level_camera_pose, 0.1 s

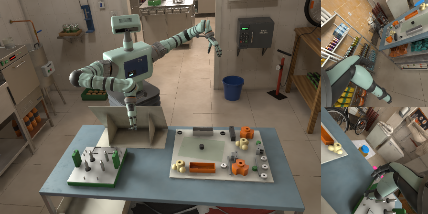R -203 790 1111, 0 100 0, -2 0 -100, 40, tips 12 13 105, 20 66 106, 5 65 105. L 314 674 1730, 0 100 0, -60 0 80, 81, tips 13 10 103, 18 -89 104, 3 -89 105. Base. Camera 1003, -5 53 85, 100 9 0
R449697528500600500498500400040t500500500i500500500m500500500 L578668683500600500440500580081t500500500i500500500m500500500 B500500500

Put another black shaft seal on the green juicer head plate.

R449697528500600500498500400041 B504503502
